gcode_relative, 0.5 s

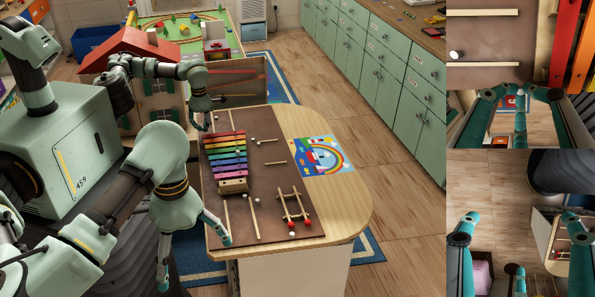R 427 -148 298, 0 0 -100, 0 100 0, 142, tips 0 -82 147, 71 41 147, -71 41 147. L 124 590 54, 0 0 -100, 83 -56 0, 8, tips 0 12 146, 10 -7 146, -10 -6 146. Base. Camera 701 -541 863, -33 74 -59, 93 35 -7

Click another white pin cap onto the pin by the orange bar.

T2 G91 G1 X101.5 Y-21.9 Z27.6 A0.0 B0.0 C0.0 S0.0
T2 M100 (index) 0.0 1.1 -0.2
T2 M100 (middle) -1.5 0.8 0.7
